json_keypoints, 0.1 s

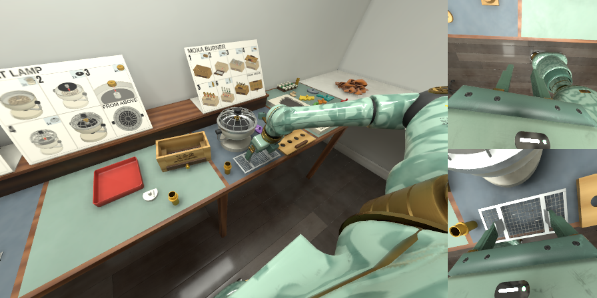R 459 -391 57, 30 -2 -95, -3 -100 1, 97. L 385 365 260, 0 2 -100, -20 -98 -2, 38. Base. Head -32 45. Camera 165 -43 505, 60 -37 -70, -52 -85 0
{"right": {"points": [422.4, -388.7, 171.2, 460.4, -332.1, 56.3, 457.4, -449.4, 57.4]}, "left": {"points": [385.0, 362.7, 379.5, 379.1, 336.4, 259.1, 390.8, 392.9, 260.0]}, "base": [0.0, 0.0, 0.000], "head": [-0.551, 0.780]}

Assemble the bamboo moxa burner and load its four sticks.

{"right": {"points": [401.1, -367.0, 209.9, 449.0, -318.5, 97.5, 440.9, -425.6, 99.1]}, "left": {"points": [384.6, 363.0, 379.6, 378.8, 336.7, 259.1, 390.5, 393.1, 260.0]}, "base": [-0.1, 0.1, 0.000], "head": [-0.549, 0.780]}
